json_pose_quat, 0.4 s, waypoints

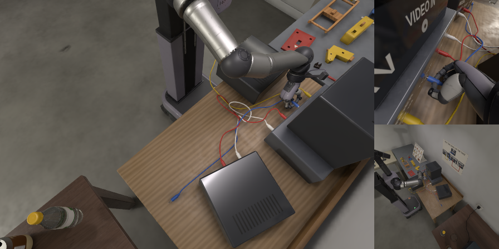R 543 -1 803, 55 23 -80, -16 -91 -38, 1, tips 13 28 90, 16 46 92, 5 38 53, -8 36 47. Base. Camera 529 -597 1560, -29 27 -92, 71 70 -2
{"arm": {"position": [0.543, -0.001, 0.803], "rotation": [0.162, -0.939, 0.130, -0.272], "gripper": 0.001, "thumb": [0.013, 0.028, 0.090], "index": [0.016, 0.046, 0.092], "middle": [0.005, 0.038, 0.053], "ring": [-0.008, 0.036, 0.047]}, "base": [0.000, 0.000, 0.000]}

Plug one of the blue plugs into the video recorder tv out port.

{"arm": {"position": [0.553, -0.003, 0.803], "rotation": [0.162, -0.939, 0.131, -0.273], "gripper": 0.000, "thumb": [0.016, 0.044, 0.081], "index": [0.019, 0.031, 0.082], "ring": [-0.009, 0.036, 0.047]}, "base": [0.000, 0.000, 0.001]}
